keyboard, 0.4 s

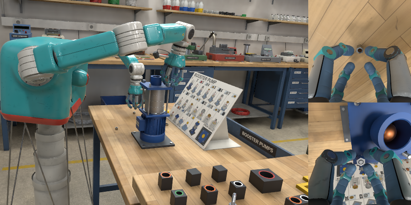R 79 227 1117, -17 98 8, 46 1 89, 21, tips 0 -17 123, 17 0 123, 0 17 123, -17 0 123. L -79 452 1497, 0 100 0, 27 0 -96, 28, tips 0 20 123, 21 0 123, 0 -21 123, -21 0 123. Base. Camera 498, 2 27 96, 100 -7 0

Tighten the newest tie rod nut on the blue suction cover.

R> i9 q50 l4 x1 L> x1
